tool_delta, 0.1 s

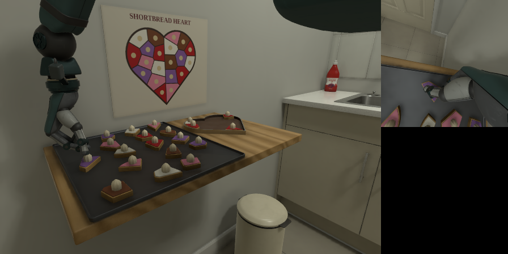R -245 196 472, 60 80 6, -79 60 -8, 0, tips 55 35 119, 20 43 118, 5 40 64. Base. Camera 234, 0 30 96, 100 1 0

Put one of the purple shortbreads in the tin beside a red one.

R500507510500500500500t500498500i500501500m500500500 B500500500
